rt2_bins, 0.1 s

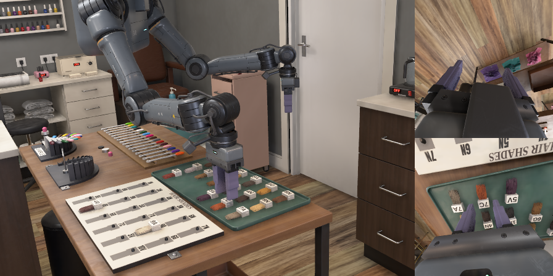R 442 -610 42, 0 0 -100, -64 77 0, 41. L 614 183 56, 0 0 -100, 0 -100 0, 94. Base. Camera 573 -1651 511, -15 94 -30, 99 14 -7

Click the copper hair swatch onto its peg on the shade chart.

0 128 128 124 128 128 126 144 128 128 128 128 128 128 0 128 128 128
